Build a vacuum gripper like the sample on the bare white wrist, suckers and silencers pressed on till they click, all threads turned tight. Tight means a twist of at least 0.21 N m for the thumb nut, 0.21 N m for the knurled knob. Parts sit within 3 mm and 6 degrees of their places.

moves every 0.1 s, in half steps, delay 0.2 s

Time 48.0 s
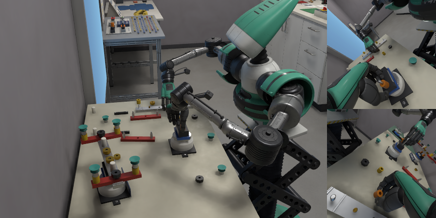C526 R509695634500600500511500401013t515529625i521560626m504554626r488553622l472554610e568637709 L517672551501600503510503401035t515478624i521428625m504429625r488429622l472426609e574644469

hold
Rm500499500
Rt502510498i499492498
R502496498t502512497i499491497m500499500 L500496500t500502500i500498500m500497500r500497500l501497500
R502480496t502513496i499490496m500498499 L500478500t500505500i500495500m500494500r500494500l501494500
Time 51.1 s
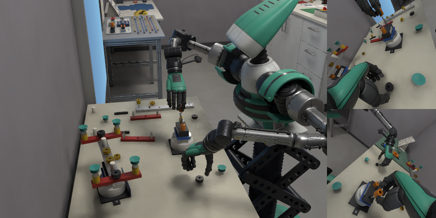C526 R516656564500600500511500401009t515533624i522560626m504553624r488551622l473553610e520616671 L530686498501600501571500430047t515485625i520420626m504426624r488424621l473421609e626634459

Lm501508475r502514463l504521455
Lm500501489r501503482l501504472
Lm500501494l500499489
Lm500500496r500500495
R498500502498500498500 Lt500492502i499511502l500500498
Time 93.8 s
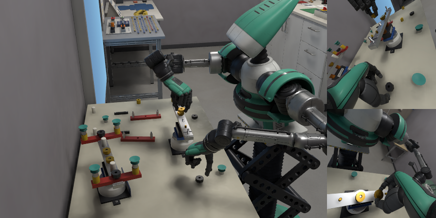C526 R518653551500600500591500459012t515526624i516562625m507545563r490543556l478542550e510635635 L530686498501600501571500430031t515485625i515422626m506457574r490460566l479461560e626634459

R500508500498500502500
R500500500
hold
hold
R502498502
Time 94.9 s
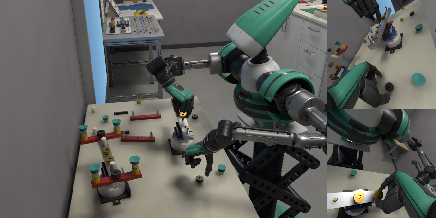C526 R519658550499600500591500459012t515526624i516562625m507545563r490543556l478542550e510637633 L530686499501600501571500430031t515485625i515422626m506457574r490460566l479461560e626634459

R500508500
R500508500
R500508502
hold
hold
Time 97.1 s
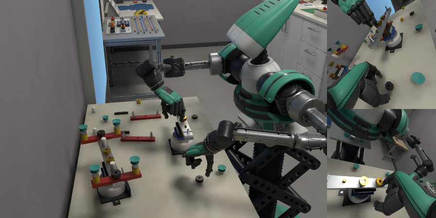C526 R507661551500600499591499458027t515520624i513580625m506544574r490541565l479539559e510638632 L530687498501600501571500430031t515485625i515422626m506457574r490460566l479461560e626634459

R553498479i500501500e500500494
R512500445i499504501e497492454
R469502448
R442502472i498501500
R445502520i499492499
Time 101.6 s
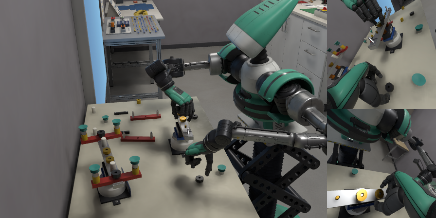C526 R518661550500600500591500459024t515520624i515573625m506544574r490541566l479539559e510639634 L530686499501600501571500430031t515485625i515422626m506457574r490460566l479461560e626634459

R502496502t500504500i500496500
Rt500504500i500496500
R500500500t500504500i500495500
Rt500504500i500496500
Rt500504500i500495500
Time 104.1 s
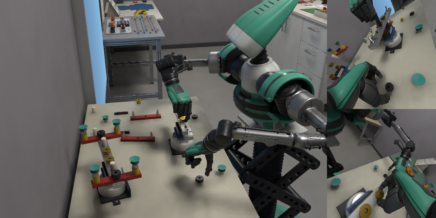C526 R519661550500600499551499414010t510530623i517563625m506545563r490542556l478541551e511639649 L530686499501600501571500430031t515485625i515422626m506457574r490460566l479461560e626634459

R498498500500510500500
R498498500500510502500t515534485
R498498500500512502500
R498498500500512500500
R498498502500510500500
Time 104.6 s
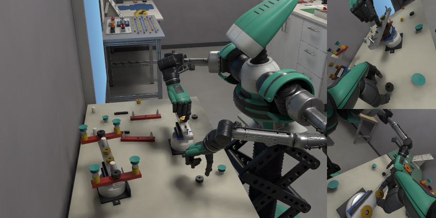C526 R519661550500600499544499410010t511529623i516563625m506545563r490543556l478542551e511638651 L530686499501600501571500430031t515485625i515422626m506457574r490460566l479461560e626634459

R498498502500510500500
R498498502500510500500
R498498500500510500500t515535484i506469485
R498498500500510500500
R500500502500498500500
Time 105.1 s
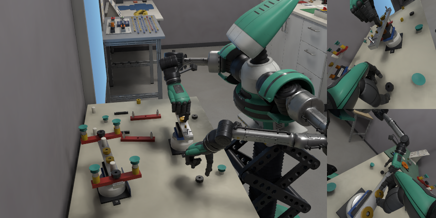C526 R518661550500600499537499407010t512529624i516563625m506545563r490543556l478542551e511637652 L530686498501600501571500430031t515485625i515422626m506457574r490460566l479461560e626634459

hold
hold
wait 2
R500498502t508520494i503482494
Rt501502500i500498500
Rt500499500i500501500
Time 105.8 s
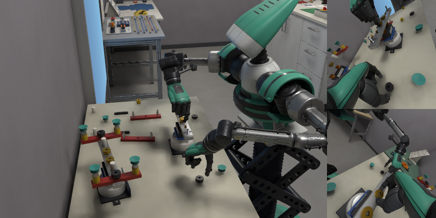C526 R518661550500600499538499407010t513529624i515564625m506545563r490543556l478542551e511637652 L530686498501600501571500430031t515485625i515422626m506457574r490460566l479461560e626634459

Rt501499500i500501500
R500498500t501498499i500501499
Rt501497500i500501500
Rt501492500i500507500m500499504r500499502l500499501
R500496500t501490501i500513500m500498507r500498506l501498505
R500480502i500509500m500498507r500499505l500499503
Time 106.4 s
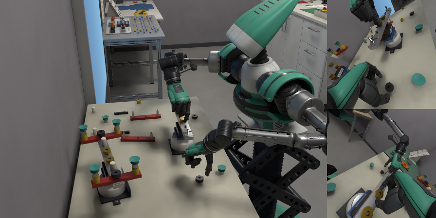C526 R518661550500600499537499407015t514526624i515567625m506545563r490543556l478542551e511637652 L530686499501600501571500430031t515485625i515422626m506457574r490460566l479461560e626634459

R496462504t501496500i500503500m500500506r500499503l501499505
R481458511500504500500m500501504r500500502l501499504
R465470518500510500500m500501503r500500502
R440496532500516500500m500500502r500500502l500499502
R421522541500520500500r500500502
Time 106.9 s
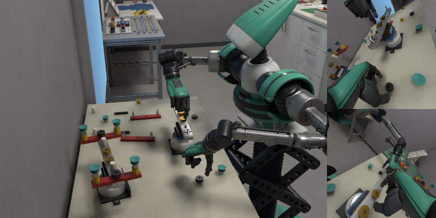C526 R517655551500600499536499407029t515517624i515577625m506543572r490541561l478540557e511635652 L530686499501600501571500430031t515485625i515422626m506457574r490460566l479461560e626634459

R411540546500524500500r500500502l500500501e512514537
R409550546500524500500r500500502e512514535
R411554546500524502500
R413556544500524502500r500499501
R413560544502522500500
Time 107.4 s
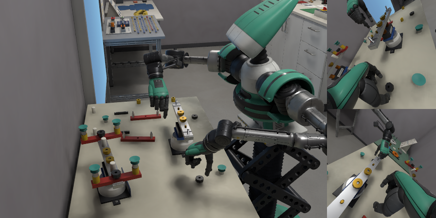C526 R496661560501600499518499402029t515517624i515577625m506543574r490541565l478539559e513637660 L530686499501600501571500430031t515485625i515422626m506457574r490460566l479461560e626634459

R417564543502522500500
R432566536500518502500
R448564527500514502500
R469554516500508502500
R488540507e504508504
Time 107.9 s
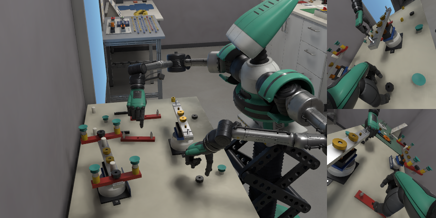C526 R474677570501600500499500400029t515517624i515577625m506543574r490540566l478539559e515644664 L530686499501600501571500430031t515485625i515422626m506457574r490460566l479461560e626634459

R498522502
hold
hold
hold
R500516500t500502500i500497500
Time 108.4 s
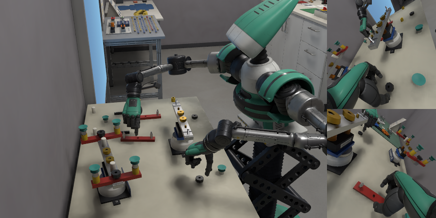C526 R470686572500600499495499400029t515517624i515577625m506543574r490540566l478539559e516646665 L530686499501600501571500430031t515485625i515422626m506457574r490460566l479461560e626634459

R500534500500502500500t500505500i500495500
R500544500i500495500
R500540500t500504500i500495500
R502528500t500503500i500495500
R502514500t500503500i500495500
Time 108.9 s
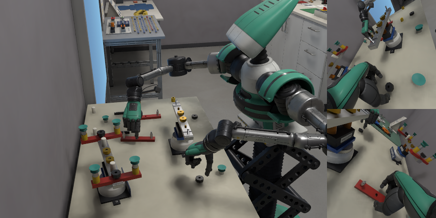C526 R470691572500600499494499400023t515520624i515573625m506543574r490540566l478539559e516648665 L530686499501600501571500430031t515485625i515422626m506457574r490460566l479461560e626634459

R500504500t500503500i500495500
Rt500503500i500495500
Rt500503500i500495500
Rt500504500i500500499
hold
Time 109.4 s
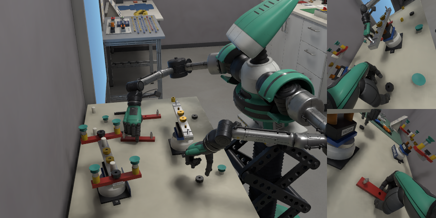C526 R470696571500600499494499400015t515525624i515566626m506543574r490540566l478539559e517650665 L530686499501600501571500430031t515485625i515422626m506457574r490460566l479461560e626634459

Rt500504499i501492498
Rt501514496i503481495m500500497r500501498l501500498
Rt502524492i504472490r500500497
R500496500t502527491i504473489m500500497r500500497l501500497
R502480500t502528490m500500497r500500497
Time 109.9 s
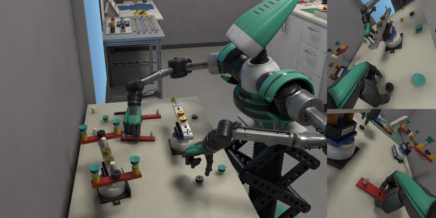C526 R470696572500600499494499400012t515527624i516563625m506543573r490540565l479539559e517650665 L530686499501600501571500430031t515485625i515422626m506457574r490460566l479461560e626634459

R500456500t507528490i497475488m500500497r500500497l501500498
R500430500t510527490m500500497r500500497l501500498
R502410500t510528490i502474489m500500497r500500497l500500498e494462500
R508396503e494454502
R514392505500498500500t502528489i505475489m500500497r500501497l500500498
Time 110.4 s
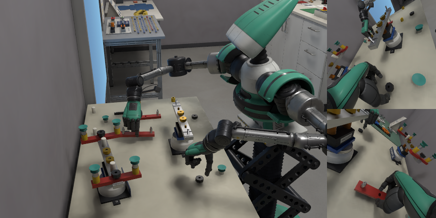C526 R470688572500600499495499400011t515526624i515561625m506544568r490540561l479539555e516648665 L530686499501600501571500430031t515485625i515422626m506457574r490460566l479461560e626634459

R526396508500496498500
R541402513500494500500
R563418522500492500500t500527490i505473488m500501498r500501499l500501499
R578434527500490500500
R592452532502488498500e525482544
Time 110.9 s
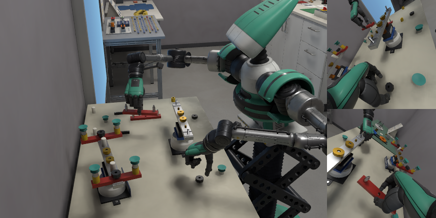C526 R475662574500600499497499400010t519528624i515562625m507544565r490541557l479539552e516637666 L530686499501600501571500430031t515485625i515422626m506457574r490460566l479461560e626634459

R598466534502488498500t500527490r499501499l500501499e533486552
R600480535500488498500e537492552
R598490532500488498500e537498548
R588500530500488498500e537502545
R571512525500490498500e534506538
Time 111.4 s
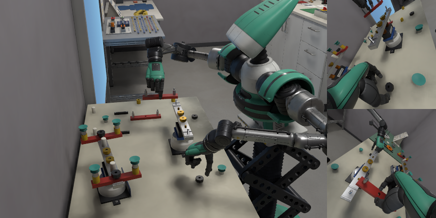C526 R498650583499600500507500400011t517528624i517562626m507545563r490542556l478541551e523634679 L530686499501600501571500430031t515485625i515422626m506457574r490460566l479461560e626634459

R545522515e524506526
R522526505
R506518500500498498500
hold
hold
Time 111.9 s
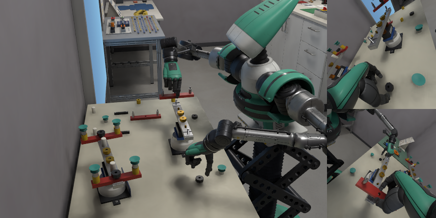C526 R513653589499600500513500401011t516528624i517562626m507545563r490542556l478541551e530635688 L530686499501600501571500430031t515485625i515422626m506457574r490460566l479461560e626634459

hold
R500500500
R500504500496500500500
R500508500496500502500
R500508500
R502510500
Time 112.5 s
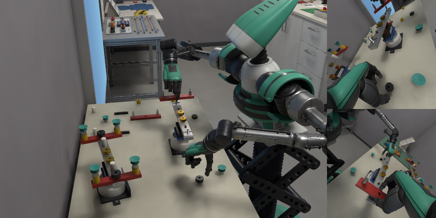C526 R513655589500600499514499401011t516528624i517562626m507545563r490542556l478541551e530635688 L530686499501600501571500430031t515485625i515422626m506457574r490460566l479461560e626634459

R502510500
R500510500500498500500
R500510500
R500510500
R500510500
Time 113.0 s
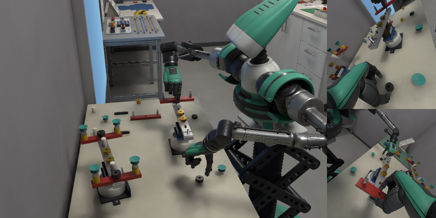C526 R513658589499600498514498401011t516528624i517562626m507545563r490542556l478541551e531636689 L530686499501600501571500430031t515485625i515422626m506457574r490460566l479461560e626634459

R500512500
R502512500
R502508500
Rt504526491r500501500l500501500
hold
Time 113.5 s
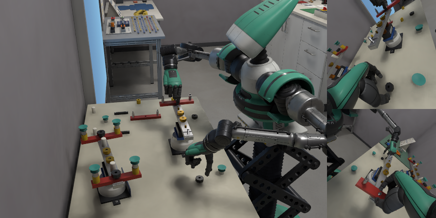C526 R513661589499600498515498401011t516528624i517562626m507545563r490542556l478541551e531637690 L530686499501600501571500430031t515485625i515422626m506457574r490460566l479461560e626634459

hold
hold
Rt502521494i502479492 L500518502t500496500i500503500
R500498502t500507498i500493498 L500536502t500494500i500505500
Rt500499500i501500500 L500544500i500505500
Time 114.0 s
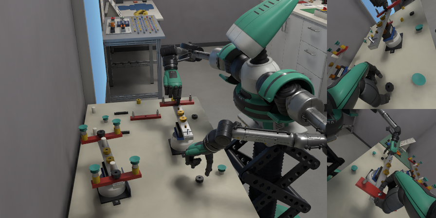C526 R513661589499600498515498401011t517527624i517562626m507545563r490543556l478542551e531638690 L530686499501600501571500430031t515485625i515422626m506457574r490460566l479461560e626634459

Rt500499500i501501500 L500540500t500495500i500505500
Rt500498500i500501500 L500528500t500495500i500505500
Rt500498500i500502500 L500514502t500495500i500506500
Rt500495500i500506500m500500502r500499501l500499501 Lt500495500i500506500
Rt499493500i499510499m500499506r500500503l500500503 Lt500495500i500506500
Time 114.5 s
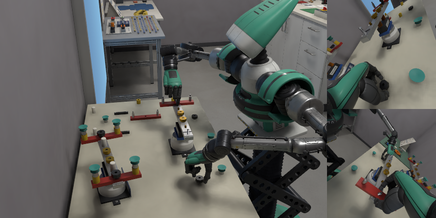C526 R513661589499600498515498401015t517525624i517565626m507545563r490543556l478542551e532638690 L530696499501600501571500430020t515478625i515429626m506457574r490460566l479461560e625636459

Rt499496500r500499504l500499504 Lt500498499i500502499
Rt499498500i499504500m500500506r500497504l501498506 Lt501492498i501508498m500500499r500500499l500500499
Rm500500506r500498506 Lt501485496i502514496m500500497r500500497l501500497
Rl501500502 Lt501482495i502517495
R500496500l501500502 L500496500m500500497r500500497l501500497
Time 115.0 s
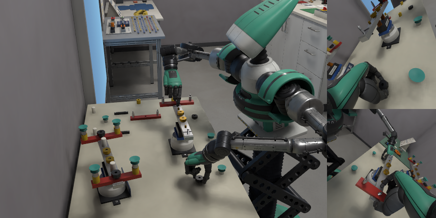C526 R513661589499600498515498401025t516519624i515575625m507544569r490541560l478540555e532638690 L530696499501600501571500430014t515474625i515433625m506457574r490460566l479461560e625636459

R502478502r500500502 L500480500t501482495i502517495m500500497r500500497l501500497
R502460506 L494460504500498500500t501483495m500500497
R500452524 L473444518500492500500m500500497r500500497l500500498
R501460546500502500500 L450440535500486500500m500500497r500500497l500500498
R501482576 L429444545498482500500
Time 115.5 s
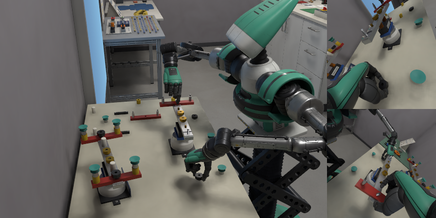C526 R513657589499600498515498401025t516519624i515574626m507544574r490540566l479540559e531636689 L529692499501600501572500430012t515473624i515434625m506456569r491460561l480461555e625635459

R502504600 L418452555498478500500m500500497r499499497l500499498
R501520610500502498500 L414460561500476500500
R503528612 L416464563500474502500e394516521
R505534611 L416466565500472502500m500499498r500499499l500499499e396506527
R505536611502500500500 L417464567500470502500
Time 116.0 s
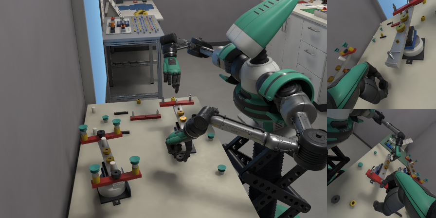C526 R512654610499600497513497401025t516519624i515574626m507544574r490540566l479540559e547634702 L511679510501600501582499443012t515472624i515434625m506456565r490459557l479460552e604642459

R503540610502502498500 L419466571500470502500
R501540608502502498500e577486511 L423466573500468502500t500484495r500498499l500499499
R503542606 L427466575500464500500
R503542606502502500500 L433464578498462500500
R505546607 L443466580498462502500
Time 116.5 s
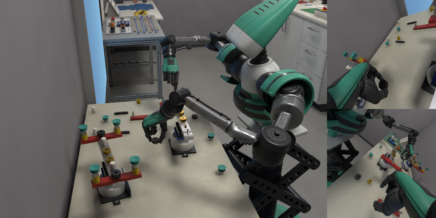C526 R511664638500600498512498401025t516519624i515574626m507544574r490540566l479540559e573629710 L489670527501600501594499466013t515472624i515434625m506455563r490458556l478459551e577643468

R503548602 L453466579500462502500
R502550588 L465468576500462502500
R501552570 L475468573498460502500
R501548542504500500500 L489468569498460502500e455462573
R501538520 L502468568500462500500
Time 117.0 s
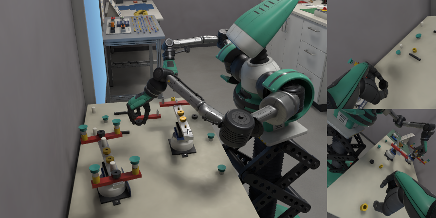C526 R511676665500600498511498401025t516519624i515574626m507544574r490540566l479540559e585626711 L474661546501600501600499500013t515472624i515434625m506455563r490457556l478458551e555637486

R502522506 L514470565500462500500
R500506500500502500500 L526470564500462500500
L538470563500462500500e486454561
L550472561500462500500e494436556
L562474556498462500500e500428554
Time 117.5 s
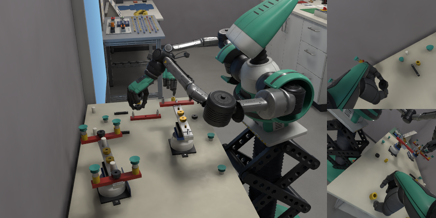C526 R510685671500600499510499401025t516519624i515574626m507544574r490540566l479540559e585626710 L474653564501600501594499535013t515472624i515434625m506455563r490457556l478458551e544629504

L575478555498462500500e507428553
Re500502500 L585478552500462500500e515422551
L595480550500464500500t499484496i503518494e523420550
L599490545500466498500e527426548
L598502538500468498500e531432544
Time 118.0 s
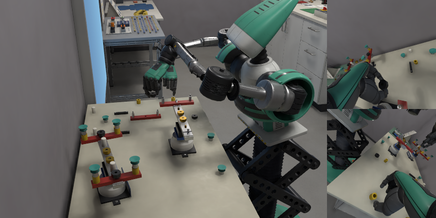C526 R510684671500600499510499401025t516519624i515574626m507544574r490540566l479540559e585626711 L490647579499600500576500565013t515472624i515434625m506455563r490457556l478458551e545610518

L580520529500476498500e528448534
L557536520500484498500e522464528
L531542510500492496500t502482495e509486517
L512536503e500500506
L502522500
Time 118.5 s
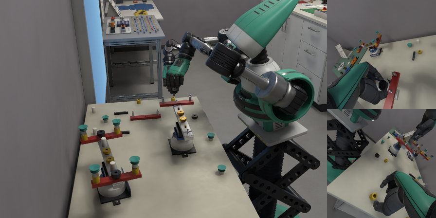C526 R510684671500600499510499401025t516519624i515574626m507544574r490540566l479540559e585626711 L511650589499600499558501581013t513473624i515435625m506455563r490457556l478458551e551595529

hold
hold
hold
L500502500
L500506500502500502500
L500508500
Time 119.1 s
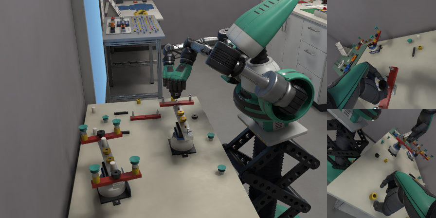C526 R510684671500600499510499401025t516519624i515574626m507544574r490540566l479540559e585626711 L513655590500600500557500582013t514473624i515435625m506455563r490457556l478458551e551595530

L500508500
L500508500
L500510500
L500510500
L500508500
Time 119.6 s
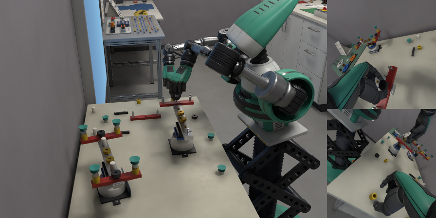C526 R510684671500600499510499401025t516519624i515574626m507544574r490540566l479540559e585626711 L513657590499600500557500582013t514473624i515435625m506455563r490457556l478458551e550596529

L500504500
L500502500
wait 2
L500500500500500498500t501491498i501509498
L500498500t500501500i500501500
L500500500i500499500
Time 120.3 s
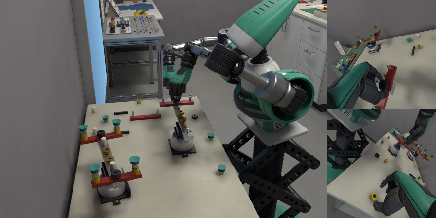C526 R510684671500600499510499401025t516519624i515574626m507544574r490540566l479540559e585626711 L513659590499600500557500582013t514473624i515435625m506455563r490457556l478458551e550597529

Lt500501500i500499500
Lt500502500i500498500
L504498500t500503500i500498500
L524496494t500506500i500493500m500501504r500502504l500501503
L541494493t501505500m500502507r500501504
